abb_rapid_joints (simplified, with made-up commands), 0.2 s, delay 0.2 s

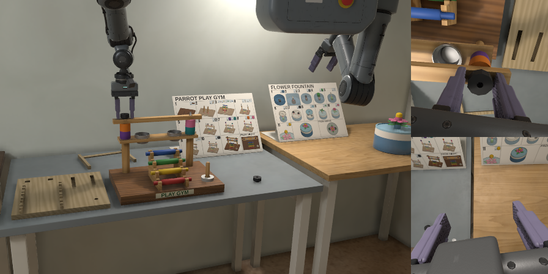R joints -6 -8 6 139 22 -107 -48, 408 -257 435, 47 17 -87, 34 -94 0, 94. L joints 30 83 -60 93 -61 -8 101, 331 553 262, -1 0 -100, -7 100 0, 41. Torso joints 739. Base. Camera -1194 557 615, 94 -19 -28, -19 -98 3
T_ROB_R: MoveAbsJ [-6.0,-8.2,6.0,139.3,22.1,-106.9,-48.4], v10, fine, tool0;
T_ROB_R: g_MoveTo 94.0;
T_ROB_L: MoveAbsJ [29.9,83.0,-59.9,93.4,-60.9,-7.7,100.8], v10, fine, tool0;
T_ROB_L: g_MoveTo 40.6;
Set_torso [739.2];
Set_base [0.0,0.0,0.0];

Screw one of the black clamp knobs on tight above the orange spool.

T_ROB_L: g_MoveTo 0.6;
